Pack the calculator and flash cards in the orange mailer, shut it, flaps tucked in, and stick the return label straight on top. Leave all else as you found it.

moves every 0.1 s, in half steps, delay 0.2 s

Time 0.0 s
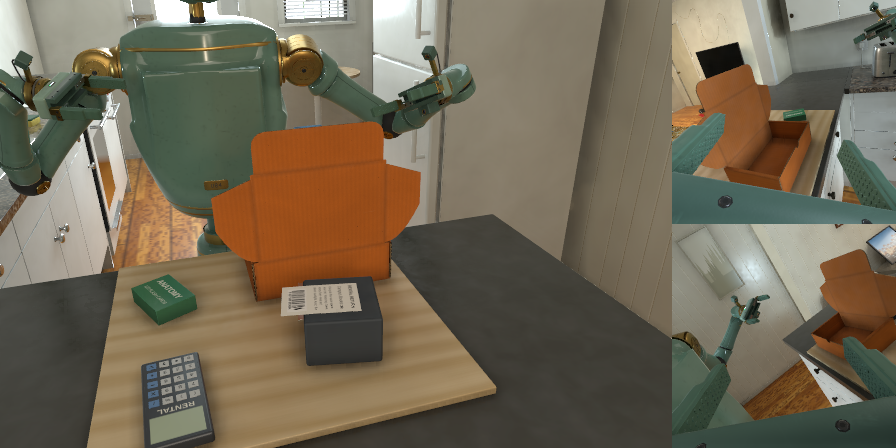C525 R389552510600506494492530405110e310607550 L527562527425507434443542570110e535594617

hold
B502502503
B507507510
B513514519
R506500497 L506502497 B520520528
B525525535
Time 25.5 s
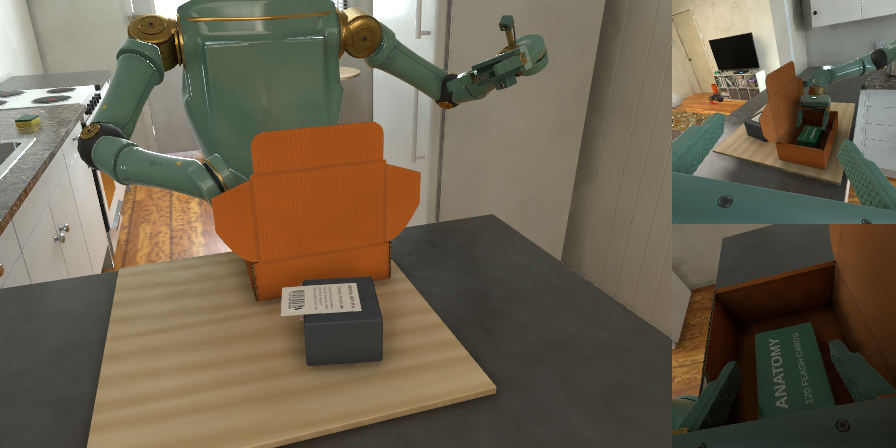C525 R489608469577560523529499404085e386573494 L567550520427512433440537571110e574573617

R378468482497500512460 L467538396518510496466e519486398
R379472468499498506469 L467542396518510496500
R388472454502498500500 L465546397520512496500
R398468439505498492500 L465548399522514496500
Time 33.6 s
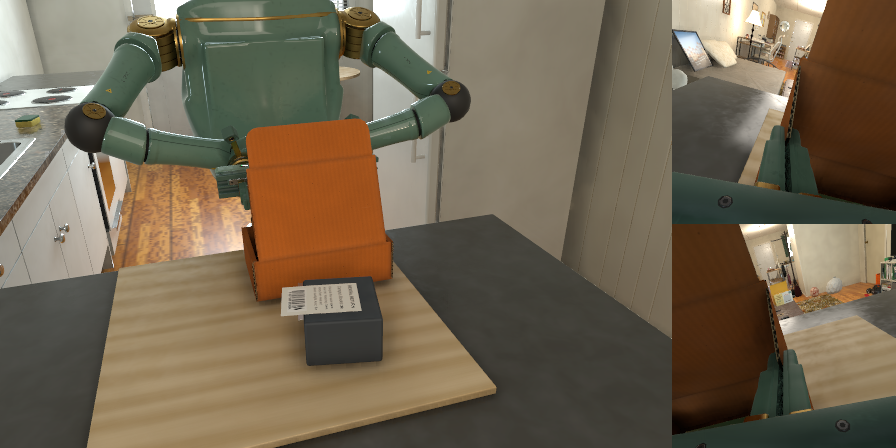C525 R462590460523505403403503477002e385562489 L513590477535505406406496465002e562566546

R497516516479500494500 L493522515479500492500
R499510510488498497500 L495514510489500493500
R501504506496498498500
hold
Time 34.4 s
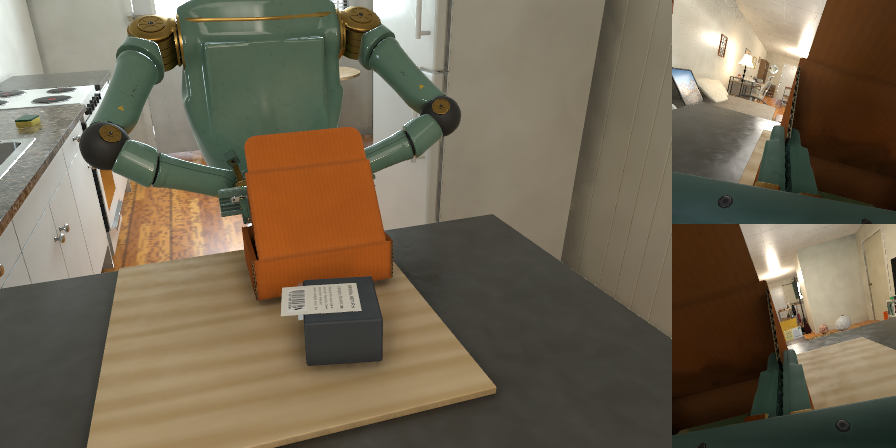C525 R461595463523484404403505476002e388572494 L512595480535484408406495466002e557574548

L494504545500500500500
L506492564501500510500e521510534
L522472568502502520500
L541446553501504534500
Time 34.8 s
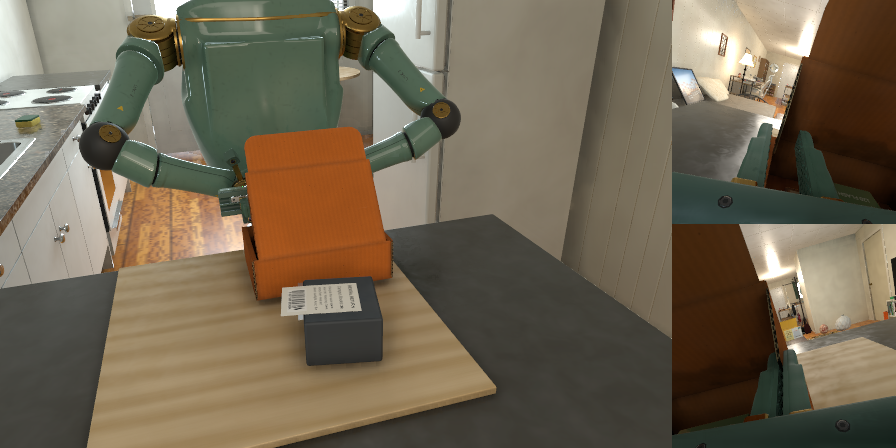C525 R461595463523484404403504476002e388572494 L512596487535485407406495466024e558577551

R502500502 L555426529498506546531
L556416493495504559500
L543416462497502562500e545436514
L525418444506498564500e525442492
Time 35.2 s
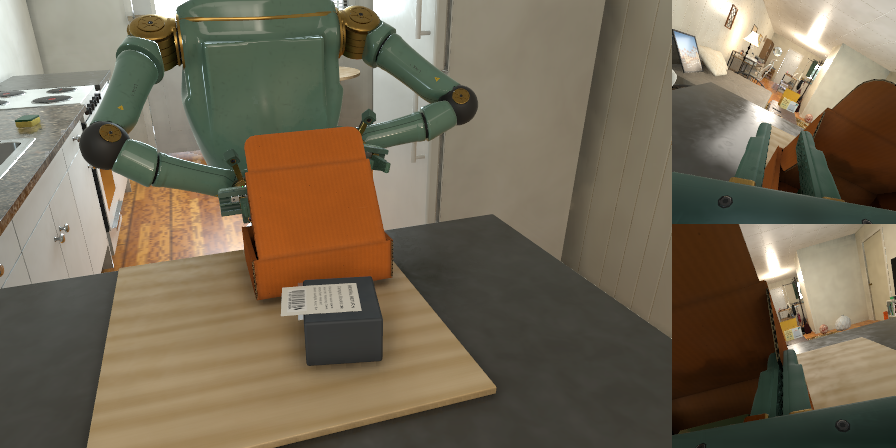C525 R461595463523484404403505476002e388572494 L521584496534495406410469469042e570571561

L511424437515496563500e510450477
L497432440525494560500e493462460
L483438445531492556500e479468446
L468448455535488553500e464470429
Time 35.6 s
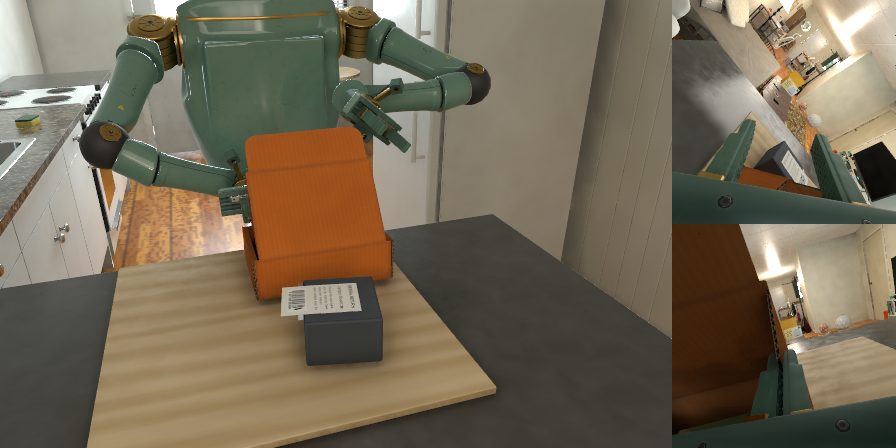C525 R461595463523484404403504476002e388572494 L526567484533517407434434464055e576559560

L457454464539486551500e451466420
L445462473542484549500e441454417
L436468477544480546500e439434421
L425478486544476544500
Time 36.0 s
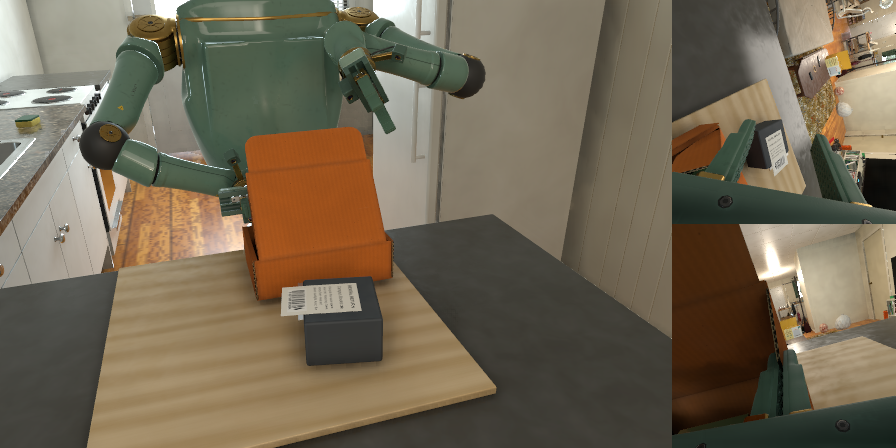C525 R461595463523484404403504476002e388572493 L519557474527552419466427441055e569552546

L419486493544474540500
L424496499539474537500
L432506502537472533500
L448514504530474525500
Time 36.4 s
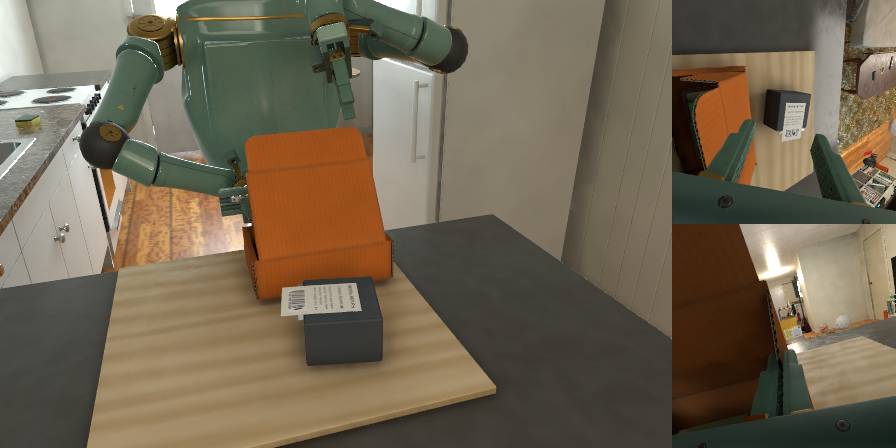C525 R461595463523484404403504476002e388572494 L503552471518582445500444417055e555536531

L466516503524480520500
L480516504515484515500
L488512503511488509500
hold
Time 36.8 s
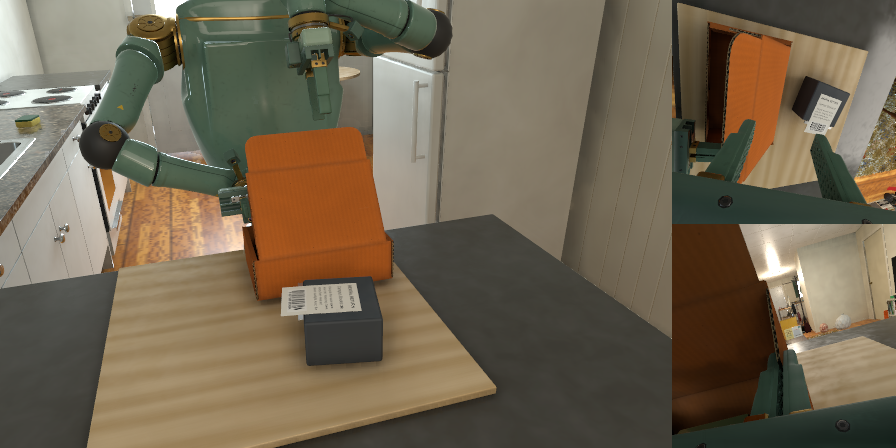C525 R461595463523484404403504476002e388572494 L493555471511594467523465409055e546528525

hold
hold
hold
hold
hold
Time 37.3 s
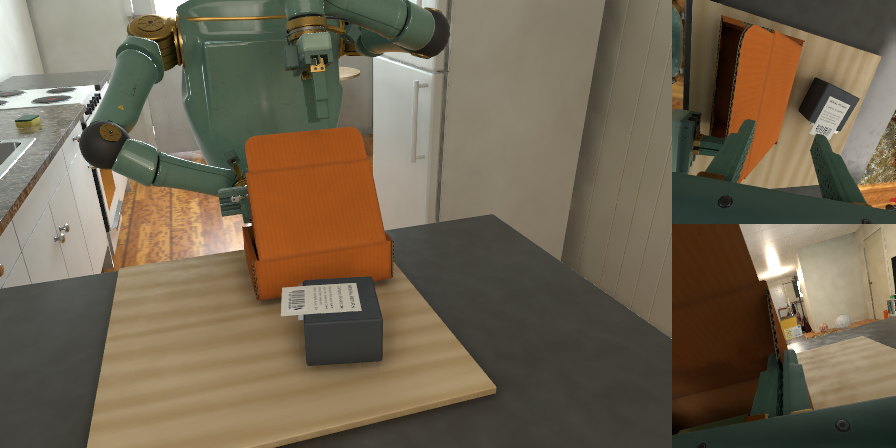C525 R461595463523484404403504476002e388572494 L492557471509595470528469409055e544528525

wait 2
L500520500
L500540500502500502500
L497550510e502542500
L492548525e506540503
L491550533
